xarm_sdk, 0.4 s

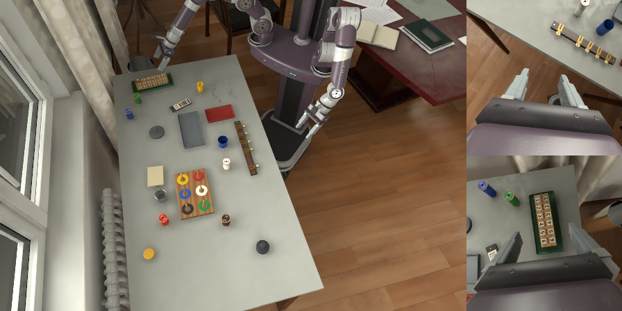R 445 -583 148, 48 -35 -80, -59 -81 1, 94. L 417 287 179, 54 -20 -82, -35 -94 0, 60. Base. Camera 1318 541 1373, -43 -31 -85, -58 81 0
right.set_servo_cartesian([444.8, -582.7, 148.1, 179.3, -36.4, -35.5])
right.set_gripper_position(850)
left.set_servo_cartesian([417.2, 287.3, 178.7, -179.9, -35.0, -20.5])
left.set_gripper_position(541)
base.move(0.0, 0.0, 0.0)

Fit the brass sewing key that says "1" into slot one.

right.set_servo_cartesian([438.1, -576.9, 153.7, 179.4, -36.0, -35.5])
left.set_servo_cartesian([418.0, 286.6, 178.6, -179.9, -34.9, -20.6])
base.move(-0.1, -0.1, 0.0)
